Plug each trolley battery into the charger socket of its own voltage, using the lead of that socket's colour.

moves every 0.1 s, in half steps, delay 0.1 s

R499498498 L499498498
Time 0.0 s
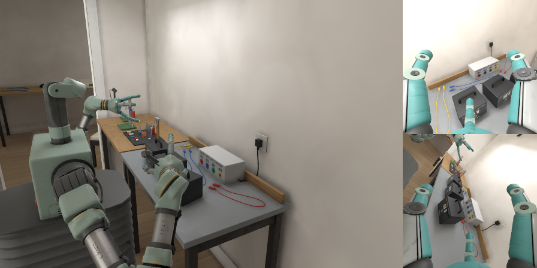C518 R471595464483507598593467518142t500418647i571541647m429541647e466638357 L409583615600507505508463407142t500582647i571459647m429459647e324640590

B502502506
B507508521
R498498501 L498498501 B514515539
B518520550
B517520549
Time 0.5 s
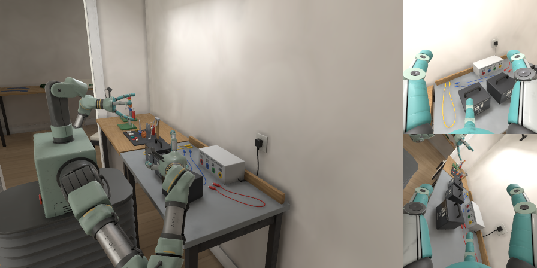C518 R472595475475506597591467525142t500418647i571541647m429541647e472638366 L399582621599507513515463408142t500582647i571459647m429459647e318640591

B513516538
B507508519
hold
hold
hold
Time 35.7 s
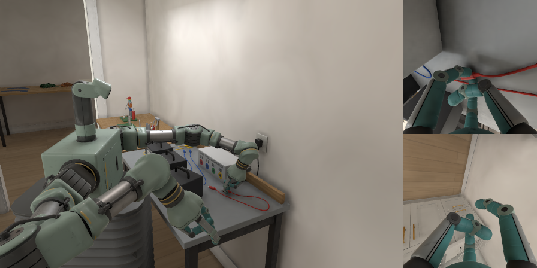C518 R507618392556582511580443516031t500529602i519510646m482510647e429582332 L533669539463592512588539472018t500472602i510501642m487501643e489603555

L494464502500502500500
L493446505499508498500e497474510
L488438508499518498500
L484430514499530496500
L479428518501540496500
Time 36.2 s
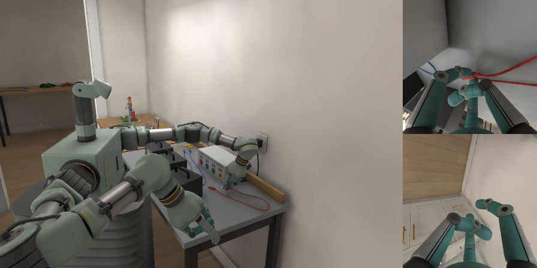C518 R507618392556582511580443516031t500529602i519510646m482510647e429582332 L533663540464592513587538469018t500472602i509501642m486502643e488599557

L477424519500548494500
L476424521502550493500
L474426524502552493500
L471430527502552493500
L470436530500552494500
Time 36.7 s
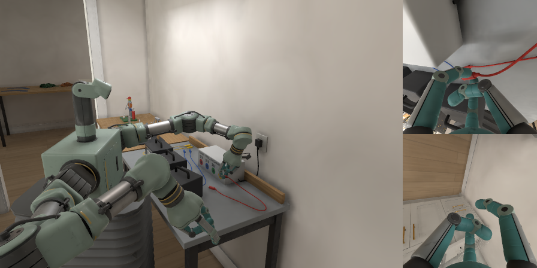C518 R507618392556582511580443516031t500529602i519510646m482510647e429582332 L529649543473594523576535445018t500472602i509500642m486502643e484587565

L467442533500552494500
L467450539501552496500
L467456544500552494500
L464464549500552494500
L462472554500552494500
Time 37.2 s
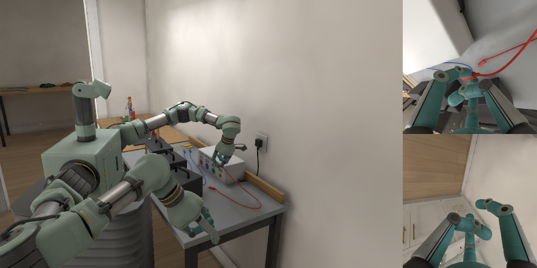C518 R507618392556582511580443516031t500528602i519510646m482510647e429582332 L524638550487594531553533422018t500472602i509500642m486502643e476578575

L459480559500550494500
L459486563502550493500
L456492566502552493500
L456496566502552493500
L454500567500552494500e419522577
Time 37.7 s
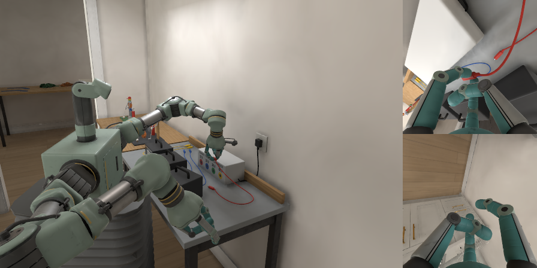C518 R507618392556582511580443516031t500529602i519510646m482510647e429582332 L518635561502594533526531409018t500472602i509500642m486502643e464575589

L454504567500552494500
L451506566500552494500
L451508566502552493500
L450512564502552493500
L449514560502552493500
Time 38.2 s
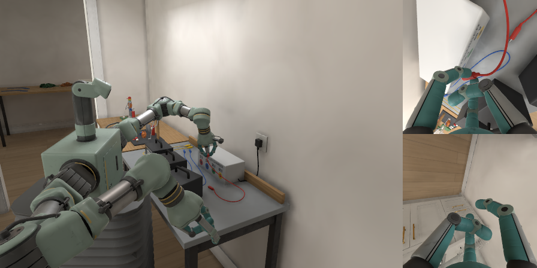C518 R507618392556582511580443516031t500529602i519510646m482510647e429582332 L509636574518594530494531405018t500472602i509500642m486502643e447580604

L447516559500552494500
L447518559500552494500
L447522559500550494500
L446522557502550493500
L446524557501552491500
